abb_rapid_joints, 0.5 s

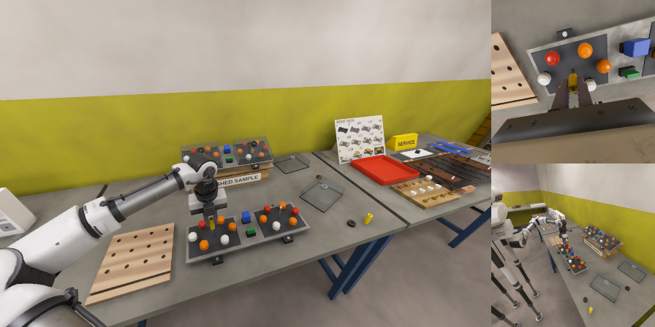R joints -58 98 81 121 -102 -94 -64, 646 -21 112, 0 0 -100, 0 -100 0, 16. Torso joints 618. Base. Camera 256 -26 581, 81 -25 -53, -29 -96 0
MoveAbsJ [-58.5,98.1,80.5,121.2,-101.6,-93.7,-63.7], vmax, fine, tool0;
g_MoveTo 15.9;
Set_torso [618.0];
Set_base [0.0,0.0,0.0];

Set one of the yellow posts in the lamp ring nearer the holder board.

MoveAbsJ [-58.5,94.9,85.3,122.4,-96.4,-91.1,-64.0], vmax, fine, tool0;
g_MoveTo 10.0;
Set_base [-0.1,-0.1,0.0];
